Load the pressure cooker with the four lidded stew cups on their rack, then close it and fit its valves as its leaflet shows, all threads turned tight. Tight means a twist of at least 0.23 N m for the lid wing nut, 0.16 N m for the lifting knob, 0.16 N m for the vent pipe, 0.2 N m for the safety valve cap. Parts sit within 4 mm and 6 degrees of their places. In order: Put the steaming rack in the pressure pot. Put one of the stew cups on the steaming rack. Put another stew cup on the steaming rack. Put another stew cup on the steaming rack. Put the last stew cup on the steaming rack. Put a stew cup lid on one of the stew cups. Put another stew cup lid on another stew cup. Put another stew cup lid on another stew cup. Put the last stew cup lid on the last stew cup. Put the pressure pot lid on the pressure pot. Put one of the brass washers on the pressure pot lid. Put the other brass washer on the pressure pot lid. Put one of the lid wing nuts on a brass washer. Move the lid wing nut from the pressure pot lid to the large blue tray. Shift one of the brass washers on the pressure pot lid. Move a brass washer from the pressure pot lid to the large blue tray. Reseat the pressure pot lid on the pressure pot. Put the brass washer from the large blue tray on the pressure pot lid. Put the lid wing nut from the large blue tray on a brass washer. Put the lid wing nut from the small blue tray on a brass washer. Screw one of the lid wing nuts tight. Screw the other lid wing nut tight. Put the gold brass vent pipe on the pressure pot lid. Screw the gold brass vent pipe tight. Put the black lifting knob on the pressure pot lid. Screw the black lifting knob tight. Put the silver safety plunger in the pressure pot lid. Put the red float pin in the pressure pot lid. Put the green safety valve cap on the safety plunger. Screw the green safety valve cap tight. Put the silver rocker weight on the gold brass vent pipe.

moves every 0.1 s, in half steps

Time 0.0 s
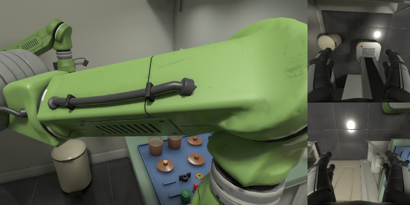C524 R523574282500600500467500594126t518426647i518574647m482574647r482426647e451520309 L408573447500600500533500406126t518574647i518426647m482426647r482574647e338536427

R496498502 L498500501t500499500i500501500m500501500r500499500
L508500508t500494500i500506500m500506500r500494500
L523498518500498500500t500488500i500512500m500512500r500488500
L548498536500496500500t500489500i500512500m500512500r500488500
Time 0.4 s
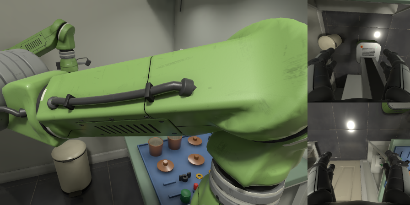C524 R523574282500600500467500594126t518426647i518574647m482574647r482426647e451520309 L410573448500600500534500406119t518567647i518433647m482433647r482567647e341536427

L570498553499494498500t500491500i500511500m500511500r500489500
L586496574499492498500t500494500i500511500m500511500r500489500
L590494594501488497500t500495500i500511500m500511500r500489500
L586494609501484497500t500495500i500511500m500511500r500489500
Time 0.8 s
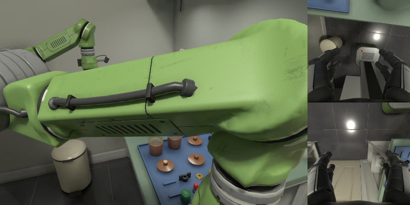C524 R523574282500600500467500594126t518426647i518574647m482574647r482426647e451520309 L430573464499600499541500409091t518556647i518449647m482449647r482551647e360535435

L576496617501480497500t500493500i500511500m500511500r500489500
L572500622503476497500t500492500i500511500m500511500r500489500e591478570
L573504621503474497500t500491500i500512500m500512500r500488500e588472573
L576510607503474497500t500491500i500510500m500510500r500490500e583472567
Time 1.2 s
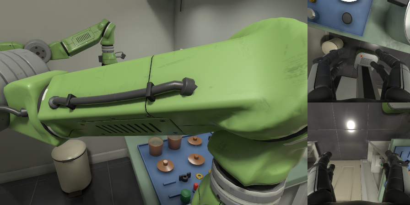C524 R523574282500600500467500594126t518426647i518574647m482574647r482426647e450520309 L444573485499600499553500415071t518548647i518460647m482460647r482540647e379530448

Re503500501 L575514590503476497500t500491500i500505500m500505500r500495500e580484564
L564512564503482497500t500492500i500504500m500504500r500496500
L545510544503488497500t500498500i500502500m500502500r500498500
L524506525503492497500t500492499i500516497m500516497r500484497
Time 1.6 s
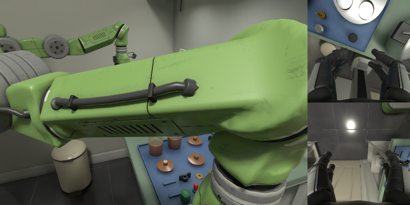C524 R523574282500600500467500594126t518426647i518574647m482574647r482426647e450521309 L458577499498600499564500423055t518539647i518467647m482467647r482533647e393526459

Lt500497500i500501500m500501500r500499500
Lt500497500i500501500m500501500r500499500
Lt500499500i500493501m500493501r500507501
R496496502
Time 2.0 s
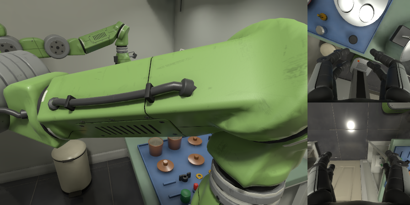C524 R523574282500600500467500594126t518426647i518574647m482574647r482426647e450521308 L459576500500600500565500424049t518534647i518469647m482469647r482531647e394526460

hold
Lt500499500
L496502502
hold
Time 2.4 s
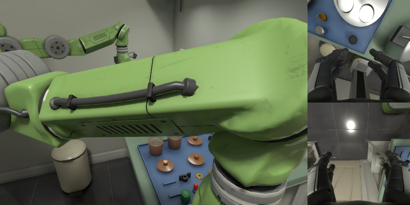C524 R523574282500600500467500594126t518426647i518574647m482574647r482426647e451520308 L459577500500600500565500424049t518533647i518467647m482467647r482533647e394526460

hold
hold
B501500500
B506503500
B516508499
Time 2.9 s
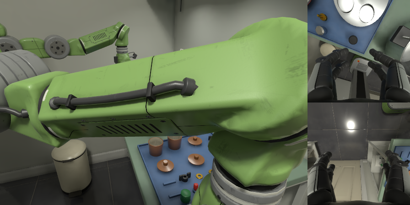C524 R523574282500600500467500594126t518426647i518574647m482574647r482426647e451520309 L459576500500600500565500424049t518533647i518467647m482467647r482533647e395526460

B527514498
B537519497
L504506509 B543522497
B547524497
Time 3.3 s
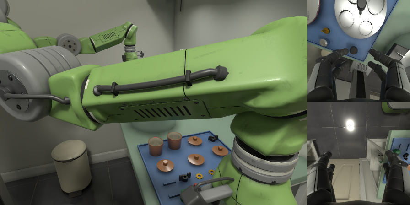C524 R533574293500600500467500594126t518426647i518574647m482574647r482426647e461520320 L471577511500600500565500424049t518533647i518467647m482467647r482533647e406526471

B547524497
B545523497
B538519497
B530515498
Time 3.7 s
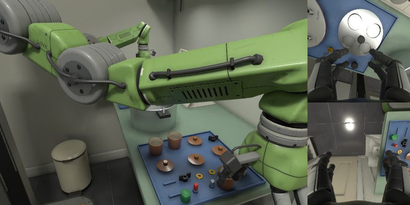C524 R547574306500600500468500595126t518426647i518574647m482574647r482426647e475521333 L486577525500600500564500423049t518533647i518467647m482467647r482533647e420526485

B520510499
hold
hold
hold
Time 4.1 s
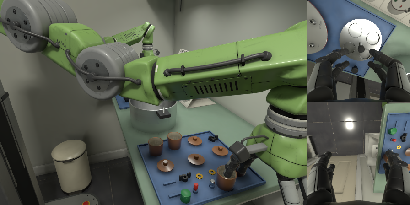C524 R551574310500600500468500595126t518426647i518574647m482574647r482426647e478521337 L491577529499600500564500423049t518533647i518467647m482467647r482533647e424526489

hold
hold
hold
hold
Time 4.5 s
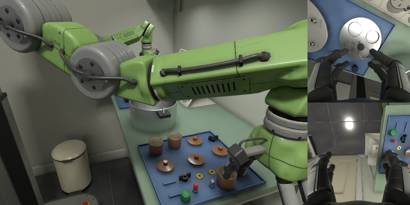C524 R550574309500600500468500595126t518426647i518574647m482574647r482426647e479520337 L490576528500600500564500423049t518533647i518467647m482467647r482533647e425526489

hold
hold
hold
hold
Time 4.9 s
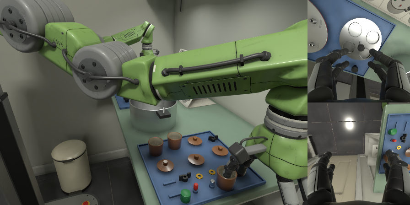C524 R550574309500600500468500595126t518426647i518574647m482574647r482426647e478521337 L490577528500600500564500423049t518533647i518467647m482467647r482533647e424526489

L497508493
L497518488
L494528487
L494530492
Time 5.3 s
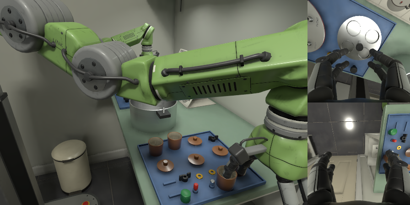C524 R550574309500600500468500595126t518426647i518574647m482574647r482426647e479520337 L490580526500600500564500423049t518533647i518467647m482467647r482533647e424529488

L495524493
L497510497
hold
hold
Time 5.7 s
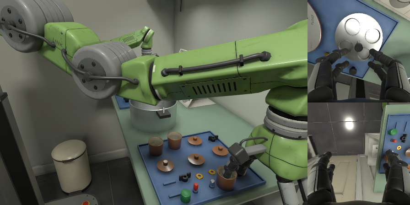C524 R550574309500600500468500595126t518426647i518574647m482574647r482426647e479520337 L490583525500600500564500423049t518533647i518467647m482467647r482533647e423531487

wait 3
L496498502
hold
L496498502
hold
hold
L496506502t500495500i500505500m500505500r500495500
L496514502499502498500
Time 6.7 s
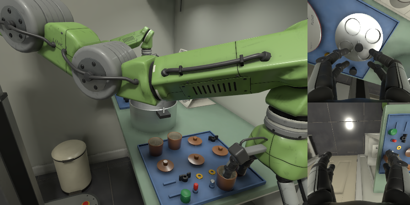C524 R550574309500600500468500595126t518426647i518574647m482574647r482426647e479520337 L490584525500600500564500423045t518530647i518469647m482469647r482531647e423531487

L497526503t500495500i500505500m500505500r500495500
L497532503t500495500i500505500m500505500r500495500
L499528503t500495500i500505500m500505500r500495500
L498520501502500499500t500495500i500505500m500505500r500495500
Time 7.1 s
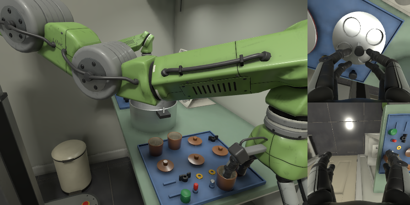C524 R550574309500600500468500595126t518426647i518574647m482574647r482426647e479520337 L490590526500600500563500423033t518524647i518475647m482475647r482525647e423533487

Lt500495500i500505500m500505500r500495500
Lt500495500i500505500m500505500r500495500
Lt500495500i500505500m500505500r500495500
L496500502t500495500i500505500m500505500r500495500
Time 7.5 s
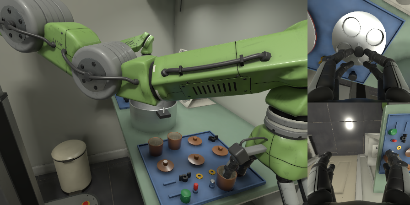C524 R550574309500600500468500595126t518426647i518574647m482574647r482426647e479520337 L490590526500600500563500423022t518519647i518481647m482481647r482519647e423534487

Lt500500499i500505500m500505500r500495500
Lt500501500i500501500m500505500r500495500
Lm500505500r500495500
Lm500505500r500495500
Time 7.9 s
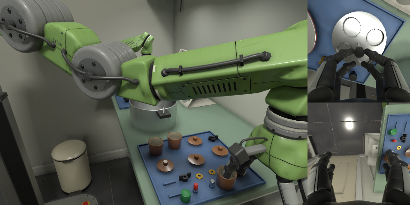C524 R550574309500600500468500595126t518426647i518574647m482574647r482426647e479520337 L490591526500600500563500423022t518520647i518482647m482486647r482514647e422534487

Lm500505500r500495500
Lm500505500r500495500
Lm500505500r500495500
Lm500505500r500495500
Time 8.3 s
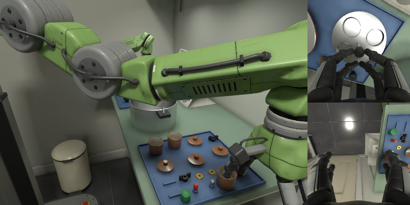C524 R550574309500600500468500595126t518426647i518574647m482574647r482426647e479520337 L490591526500600500563500423022t518520647i518482647m482492647r482508647e422534487

Lt500492497i500511496m500509496r500491496
Lt500480491i500528487m500524485r500476485
Lt500470484i500541475m500537472r500463472
Lt500468482i500542472m500538469r500462469
Lt500469483m500538470r500462470
hold
L496496500i500542473r500463471
hold
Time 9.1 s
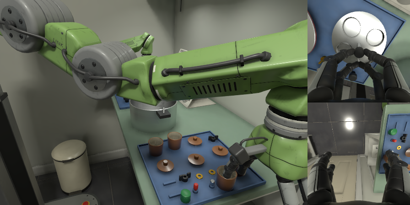C524 R550574309500600500468500595126t518426647i518574647m482574647r482426647e479520337 L490591526500600500563500423017t519517646i518484646m482495645r482505645e422534487

hold
hold
L498490501
L498482501
L498472501
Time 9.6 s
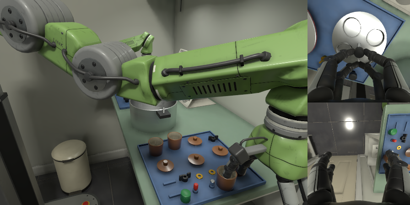C524 R550574309500600500468500595126t518426647i518574647m482574647r482426647e479520337 L490590526500600500563500423017t519517646i518484646m482495645r482505645e423534487

L496468500
L496466500
L497472499
L498482501
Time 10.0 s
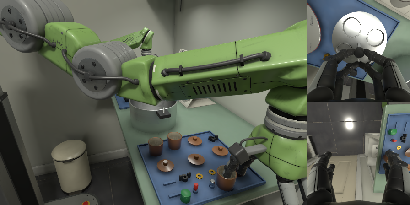C524 R550574309500600500468500595126t518426647i518574647m482574647r482426647e479520337 L490584526500600500563500423017t519517646i518484646m482495645r482505645e423531487

hold
hold
hold
hold
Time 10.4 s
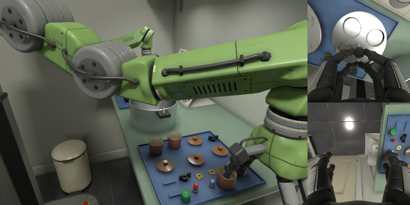C524 R550574309500600500468500595126t518426647i518574647m482574647r482426647e479520337 L490583526500600500563500423017t519517646i518484646m482495645r482505645e423531487

hold
L496498500
hold
hold
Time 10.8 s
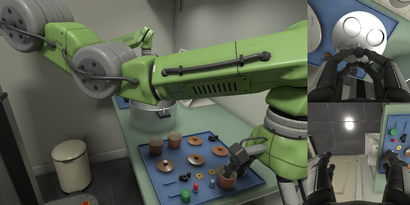C524 R550574309500600500468500595126t518426647i518574647m482574647r482426647e478520337 L490584526500600500563500423017t519517646i518484646m482495645r482505645e423531487

L498496501
hold
Rt500503500i500498500m500498500r500502500 L497494499
Rt500508500i500492500m500492500r500508500 L498480494
Rt500512500i500488500m500488500r500512500 L501462487
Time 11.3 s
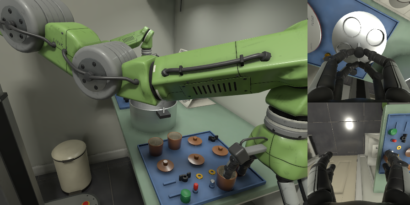C524 R550574309500600500468500595126t518428647i518572647m482572647r482428647e479520337 L490583526500600500563500423017t519517646i518484646m482495645r482505645e423531487

Rt500510500i500489500m500489500r500511500 L506438478
Rt500508500i500489500m500489500r500511500 L508420468
Rt500506500i500489500m500489500r500511500 L510408463
Rt500505500i500489500m500489500r500511500 L508408457
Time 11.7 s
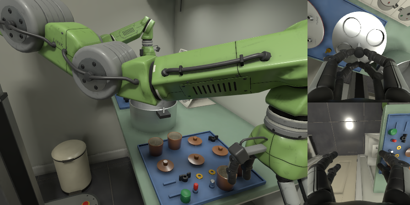C524 R550574309500600500468500595097t518442647i518556647m482556647r482444647e479520337 L492568519501600500563500423017t519517646i518484646m482495645r482505645e424524484

Rt500505500i500489500m500489500r500511500 L510412448
Rt500507500i500496500m500496500r500504500e503496503 L513422438e509440475
Rt500508500i500496500m500496500r500504500 L515444422
Ri500500499m500500499r500500499 L513466409
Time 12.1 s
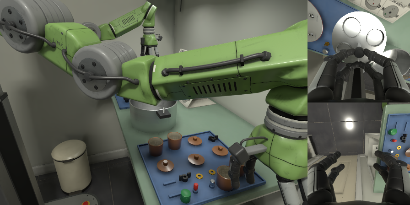C524 R550574309500600500468500595081t518450647i518547647m482547647r482453647e479520337 L494554507501600501563500423017t519517646i518484646m482495645r482505645e425513479

Rt500505500i500486499m500486499r500514499 L511484404
Rt500499500i500499500m500499500r500501500 L508490403
Rt500499500i500499500m500499500r500501500 L504494403500498500500
Rt500502499i500505500m500505500r500495500 L499496400
